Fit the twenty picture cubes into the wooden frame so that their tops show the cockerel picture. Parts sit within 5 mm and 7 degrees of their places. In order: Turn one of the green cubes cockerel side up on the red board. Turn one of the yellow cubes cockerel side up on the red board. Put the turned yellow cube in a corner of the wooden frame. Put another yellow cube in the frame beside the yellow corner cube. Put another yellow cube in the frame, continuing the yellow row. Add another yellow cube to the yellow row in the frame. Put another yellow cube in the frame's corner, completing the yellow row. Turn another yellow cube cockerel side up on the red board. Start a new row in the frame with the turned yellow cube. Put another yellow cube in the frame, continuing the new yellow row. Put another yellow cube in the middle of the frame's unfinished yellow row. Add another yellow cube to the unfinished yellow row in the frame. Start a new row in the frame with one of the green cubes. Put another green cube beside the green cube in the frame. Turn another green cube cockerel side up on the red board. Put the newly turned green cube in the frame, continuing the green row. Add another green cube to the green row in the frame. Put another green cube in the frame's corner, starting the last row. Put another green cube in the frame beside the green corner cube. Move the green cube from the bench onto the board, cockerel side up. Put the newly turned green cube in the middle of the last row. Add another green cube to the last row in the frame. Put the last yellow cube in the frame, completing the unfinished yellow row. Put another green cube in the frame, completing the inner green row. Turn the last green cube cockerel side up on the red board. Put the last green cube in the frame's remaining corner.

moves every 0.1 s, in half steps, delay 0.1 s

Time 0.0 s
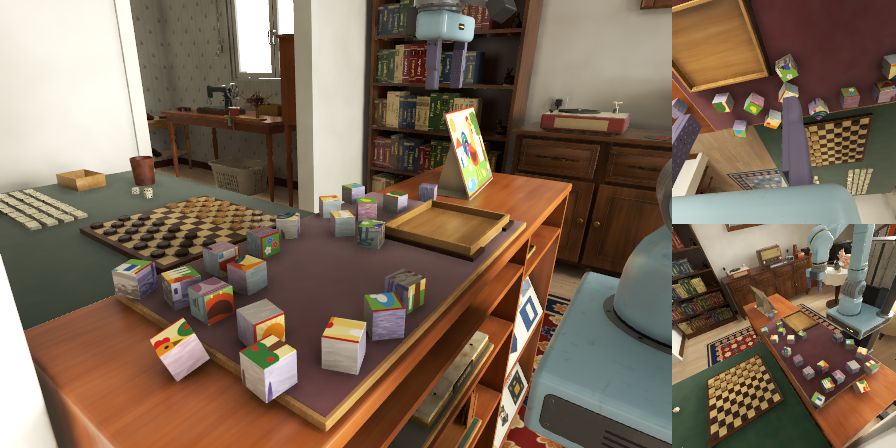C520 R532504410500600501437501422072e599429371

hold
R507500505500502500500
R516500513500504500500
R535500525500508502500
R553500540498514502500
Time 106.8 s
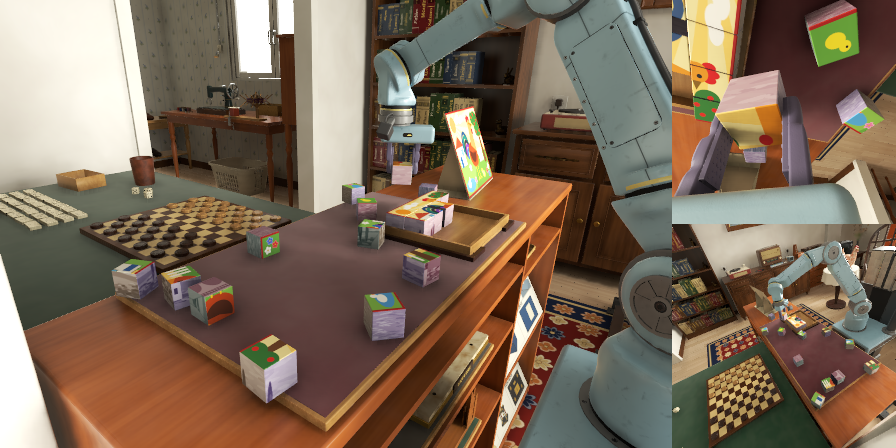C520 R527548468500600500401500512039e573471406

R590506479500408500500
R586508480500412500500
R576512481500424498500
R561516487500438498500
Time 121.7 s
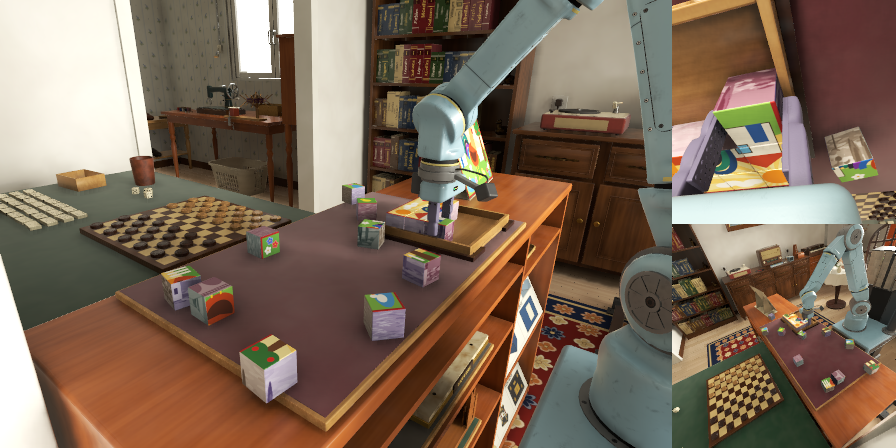C520 R541566427500600500439500421046e585460385

R498488498
R500476500
R500456500
R500446500
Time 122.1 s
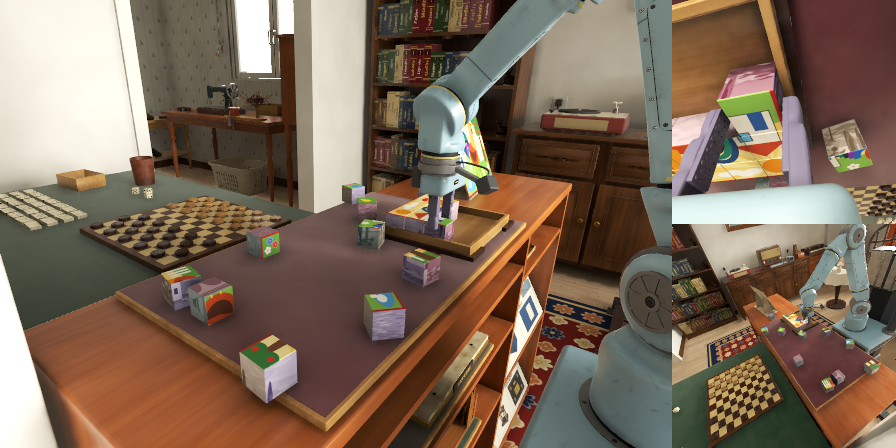C520 R541562426500600500439500421046e585459383

R500452500
R500468500
R500484500
hold
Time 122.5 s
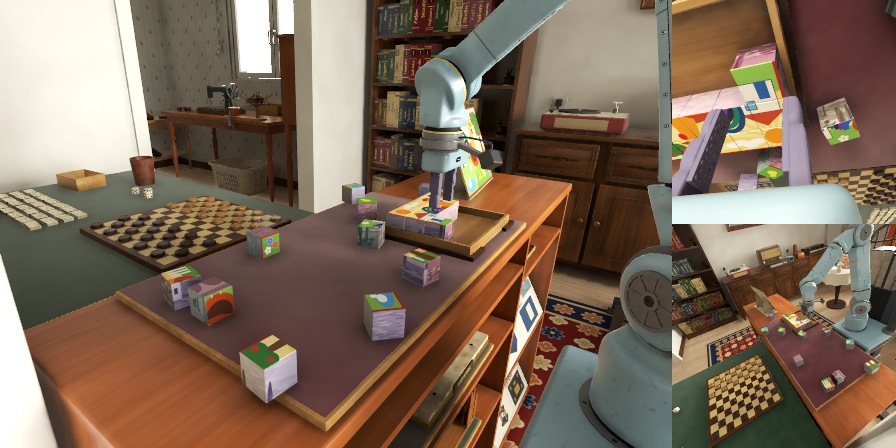C520 R541553426500600500439500421046e587457376

hold
hold
R498500500 B500499500
R495500495 B500497500
R491500491 B500494500
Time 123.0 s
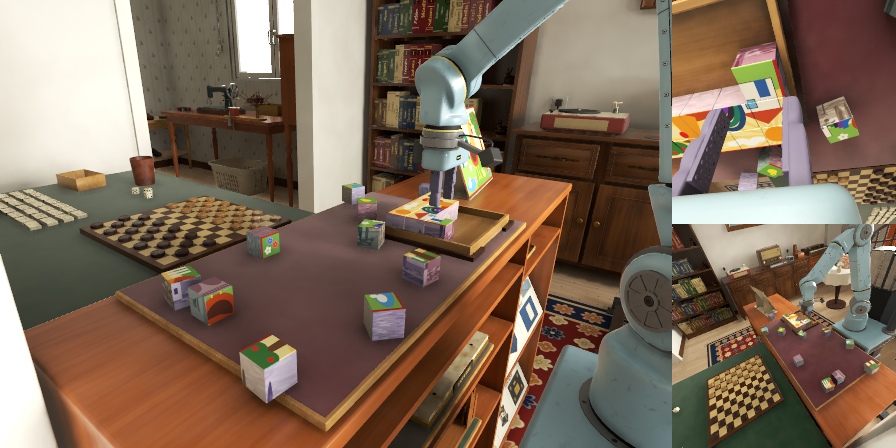C520 R541553426500600500439500421046e587457376

R488500484 B500491500
R487500482 B500488500
R485500480 B500486500
R483502479 B500486500
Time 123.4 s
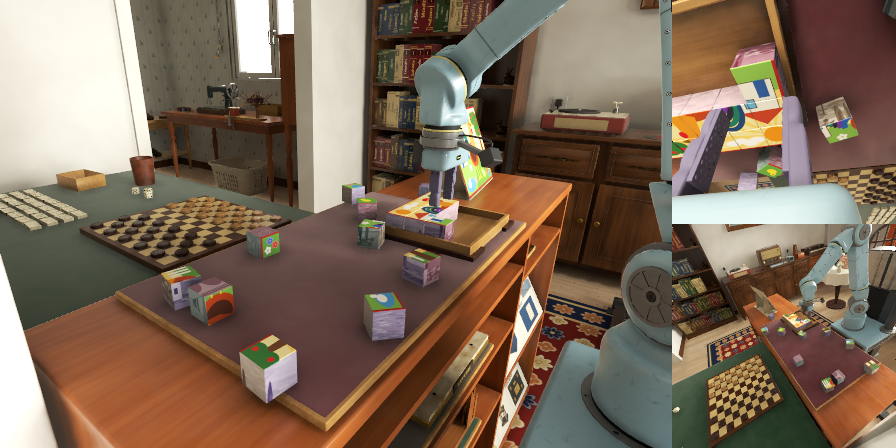C520 R541553426500600500439500421046e589457378

R483500479 B500486500
R485500480 B500487500
R489500482 B501489500
R490500486 B501492500
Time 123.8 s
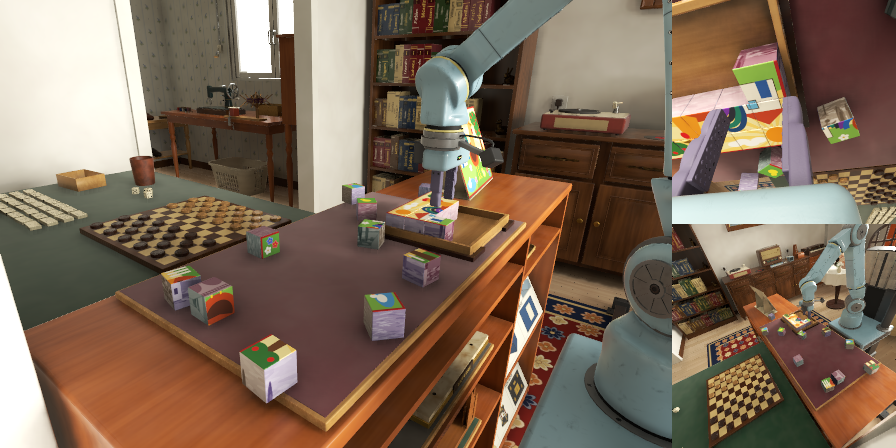C520 R541553426500600500439500421046e592457381

R491500493 B499494500
R497500495
hold
hold
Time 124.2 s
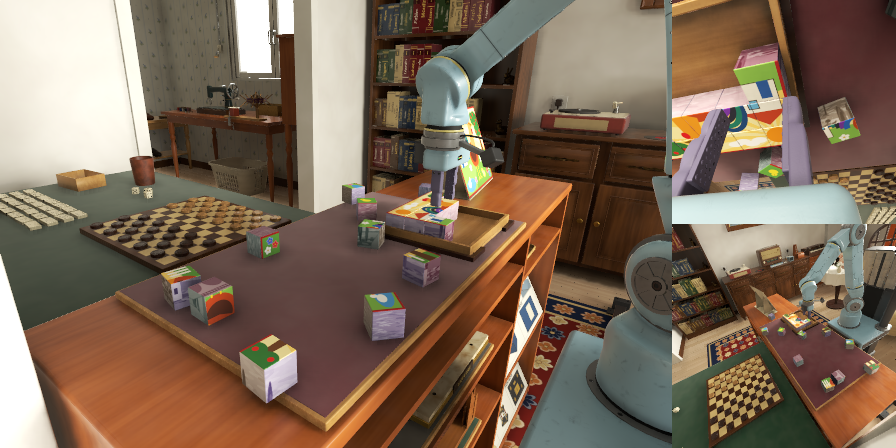C520 R541553426500600500439500421046e593456383

hold
hold
R496500501500510500500
R491500503500524500500
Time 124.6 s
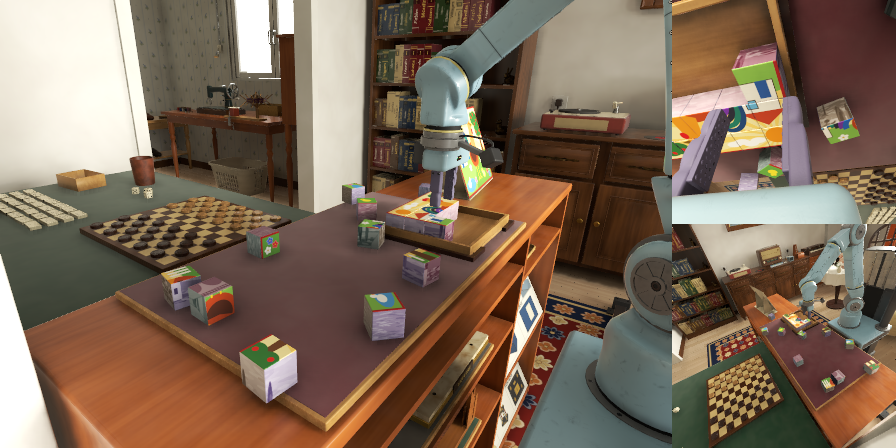C520 R541553426500600500439500421046e593456382

R487498504500544500500
R483498508500562500500
R476498509500574500500
R474498510500582500503
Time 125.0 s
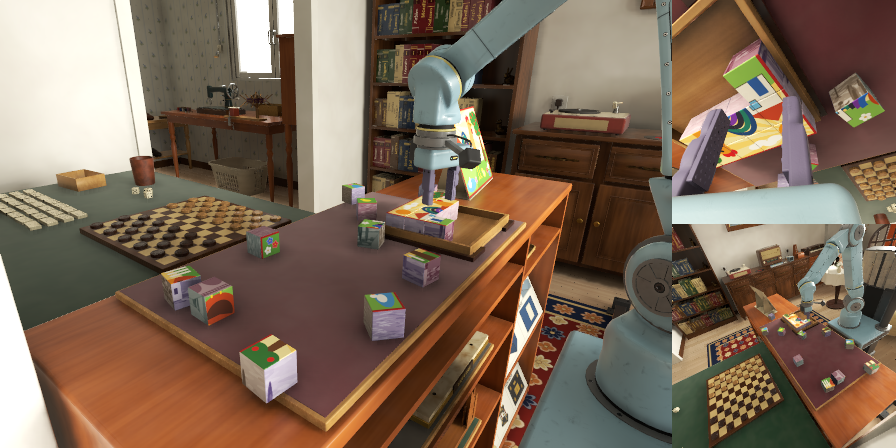C520 R538552427500600500417500444046e591457384

R473498508498588500500
R472498510498588500500
R474498510500586500500
R474500510500586500500
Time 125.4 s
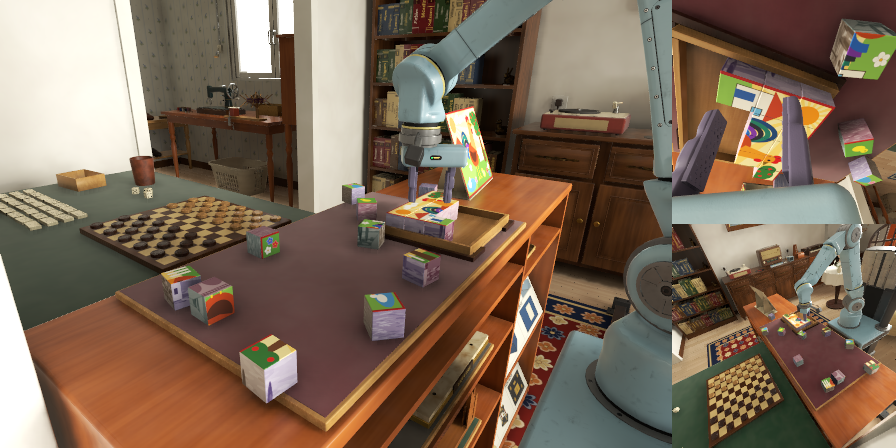C520 R531552430500600500401500514049e587458387

R474502510500586500500
R474502510500588500500
R474504508500586500500
R472506510500586500503
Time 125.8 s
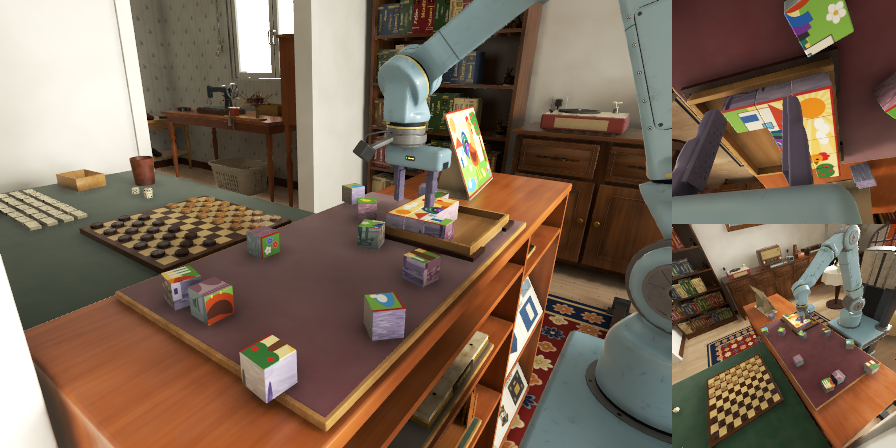C520 R526552432500600500430500572049e583460389

R472506510500588500500e480510515
R474506510498586500500
R474506510500586500500
R474510508500580500500
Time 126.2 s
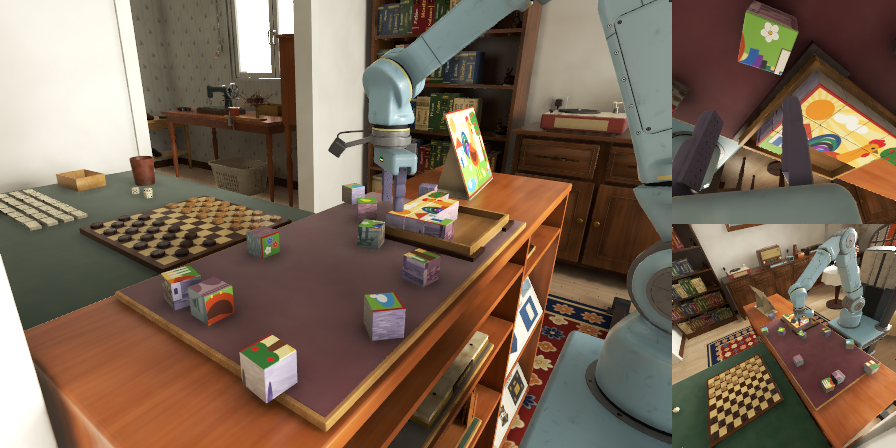C520 R520554434500600500490500599052e578462392

R481512507500566500500
R487518506500548500500
R491518503500528500500
R496514501500512500500
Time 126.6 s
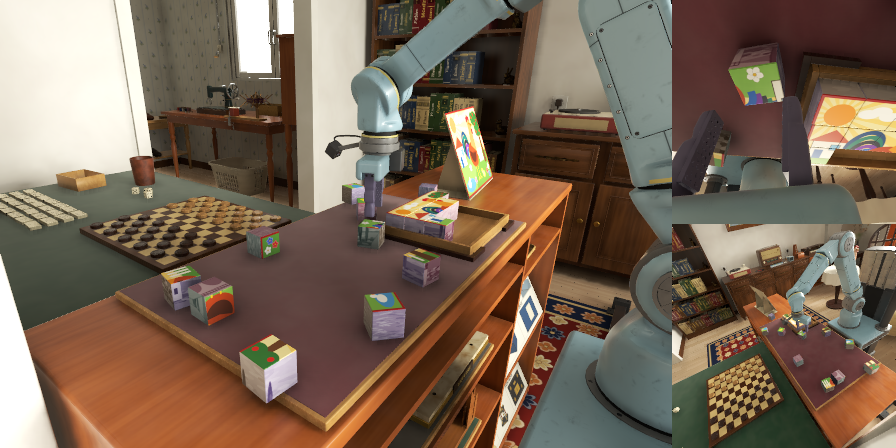C520 R516557436501600500534500594052e572464393

hold
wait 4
R500500498
hold
hold
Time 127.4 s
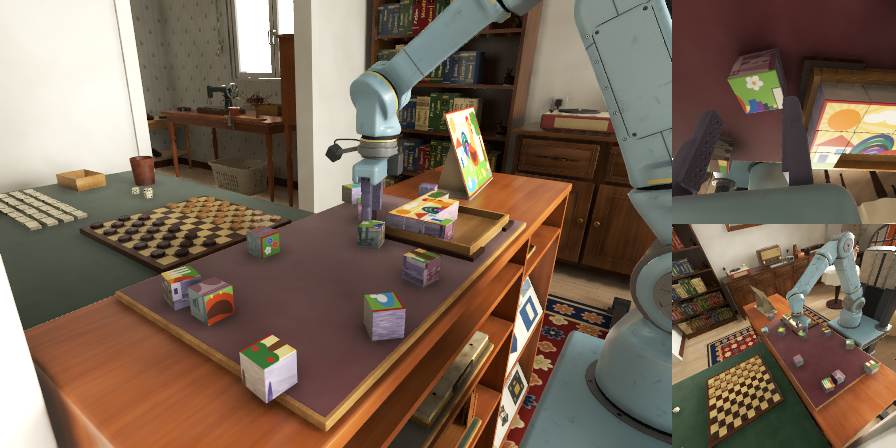C520 R515558435500600500536500593052e571464393

hold
R500510502
R500520502
R502532502
R502538500
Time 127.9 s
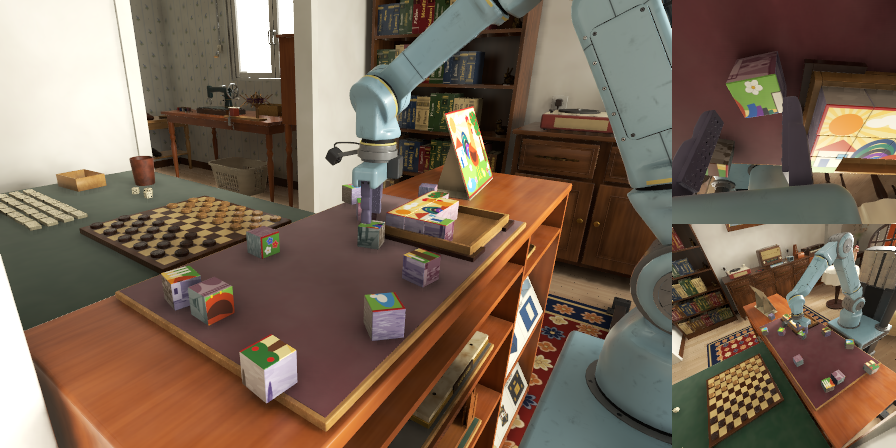C520 R515560436500600500536500593052e570465394

R500536502
R500526500500500502480
R500512498
R499502496
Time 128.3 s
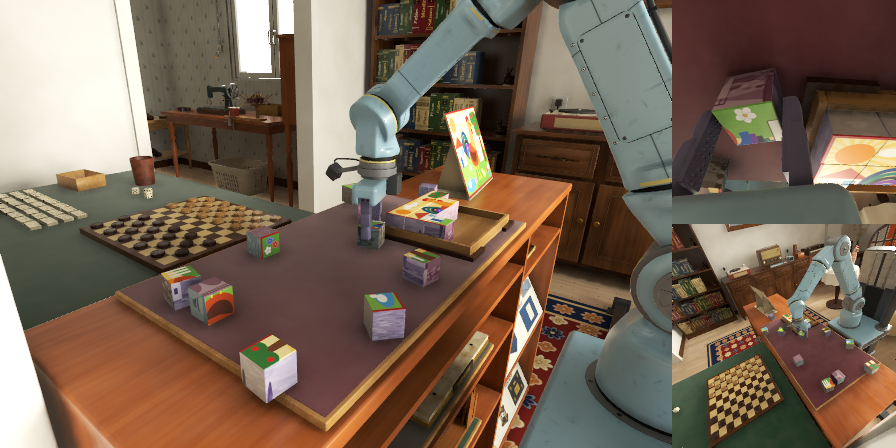C520 R516568436500600500536500593050e567467397

hold
hold
hold
hold
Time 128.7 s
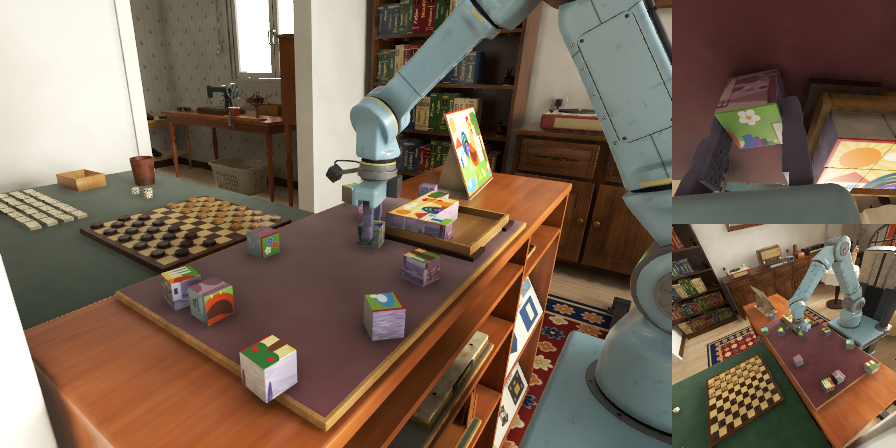C520 R515568435500600500536500593039e567467397

R500500500500500500490
hold
hold
R500490500
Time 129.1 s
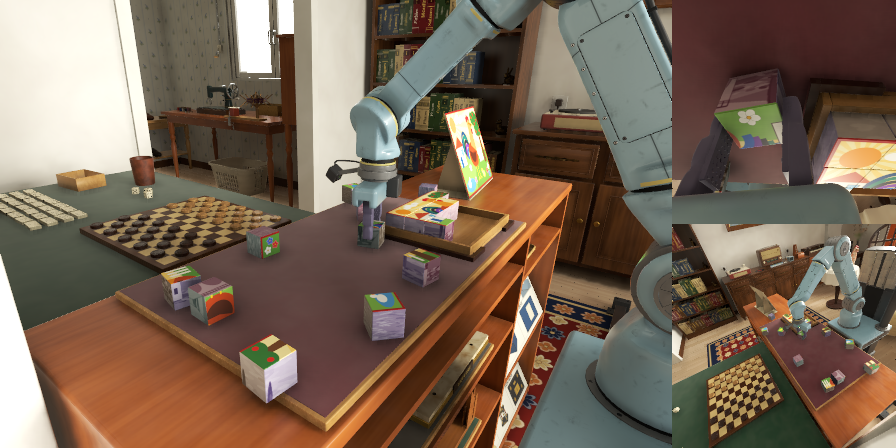C520 R515568435500600500536500593039e567467397

R500476500
R500458500
R502444500500498500500
R508444501500482500500
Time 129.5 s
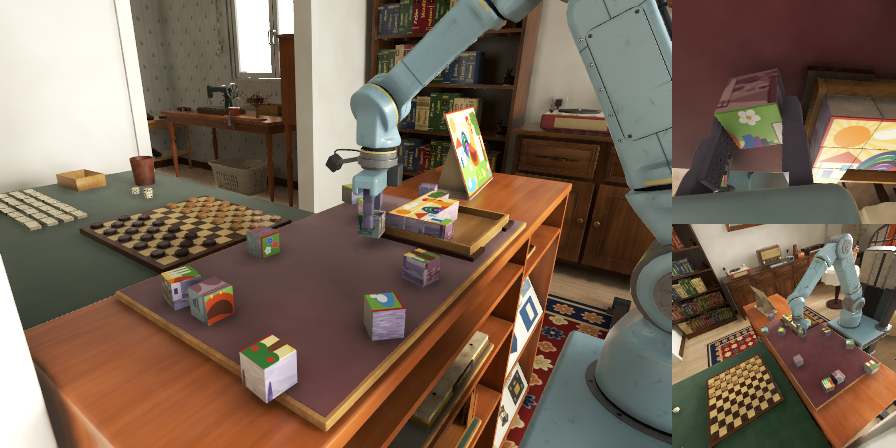C520 R515561435500600500536500593039e569465395

R516452500500462500500
R526466502500440500500
R532478501500422500500
R536486501502412500500e535490499
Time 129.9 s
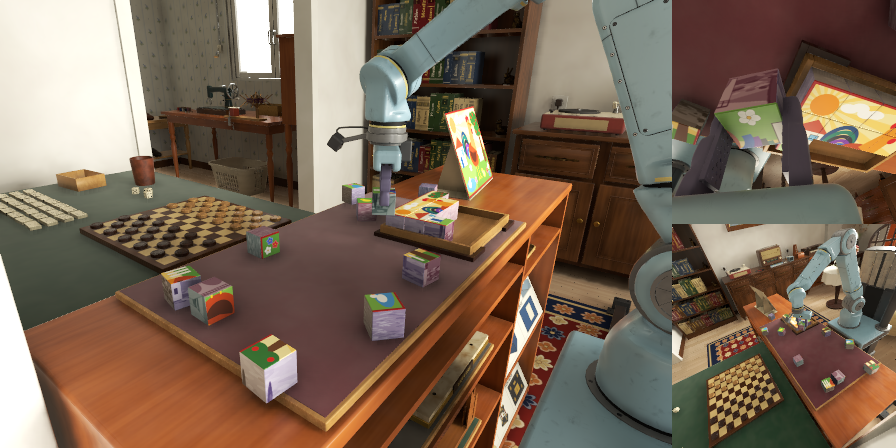C520 R519552435500600500509500600039e576462391

R538490502502408500500
R538490502500410500500
R536492501500412498500
R538492502500410500500
